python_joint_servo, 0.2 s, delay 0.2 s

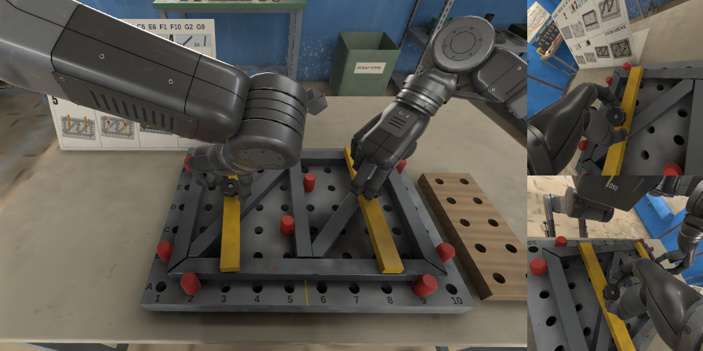R joints 87 47 -63 95 123 -103 -73, 419 -193 109, 0 1 -100, -64 77 1, 28, tips 14 25 124, 24 69 125, 6 68 125, -10 43 56, -22 42 51. L joints 132 13 -111 115 92 -94 139, 419 56 105, 0 0 -100, -71 -70 0, 45, tips 15 -17 124, 23 -77 125, 7 -77 125, -10 -40 60, -22 -40 54. Torso joints 210. Base. Head 0 41. Camera 140 -1 443, 67 0 -74, 0 -100 0
right.servo_j([1.520, 0.821, -1.094, 1.652, 2.139, -1.792, -1.280])
right.gripper.move(0.028)
right.move_thumb(0.014, 0.025, 0.124)
right.move_index(0.024, 0.069, 0.125)
right.move_middle(0.006, 0.068, 0.125)
right.move_ring(-0.010, 0.043, 0.056)
right.move_little(-0.022, 0.042, 0.051)
left.servo_j([2.302, 0.222, -1.933, 2.010, 1.613, -1.645, 2.429])
left.gripper.move(0.045)
left.move_thumb(0.015, -0.017, 0.124)
left.move_index(0.023, -0.077, 0.125)
left.move_middle(0.007, -0.077, 0.125)
left.move_ring(-0.010, -0.040, 0.060)
left.move_little(-0.022, -0.040, 0.054)
torso.move(0.210)
base.move(0.000, 0.000, 0.000)
head.move(0.000, 0.709)

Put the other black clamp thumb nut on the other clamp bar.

right.servo_j([1.520, 0.822, -1.095, 1.653, 2.138, -1.791, -1.280])
right.gripper.move(0.013)
right.move_thumb(0.018, 0.050, 0.116)
right.move_index(0.022, 0.056, 0.122)
right.move_middle(0.006, 0.057, 0.122)
right.move_little(-0.021, 0.042, 0.051)
left.servo_j([2.340, 0.228, -1.896, 1.995, 1.672, -1.687, 2.417])
left.move_index(0.023, -0.078, 0.125)
left.move_middle(0.007, -0.076, 0.125)
left.move_ring(-0.010, -0.040, 0.064)
left.move_little(-0.021, -0.040, 0.060)
head.move(0.002, 0.709)
